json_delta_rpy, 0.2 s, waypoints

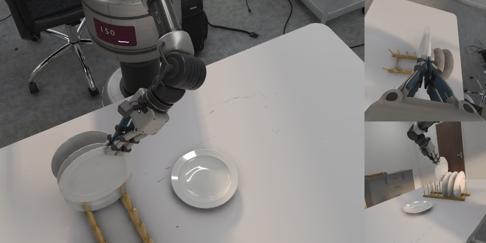R 677 244 283, 41 -52 -75, -76 -64 3, 4. Camera 1203 591 1227, -55 -19 -81, -31 95 -2

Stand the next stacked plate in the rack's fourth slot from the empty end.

{"arm": {"position": {"x": 2.6, "y": 3.0, "z": -39.0}, "rotation": {"roll": -0.7, "pitch": 0.0, "yaw": -0.5}, "grip": 0.00}}
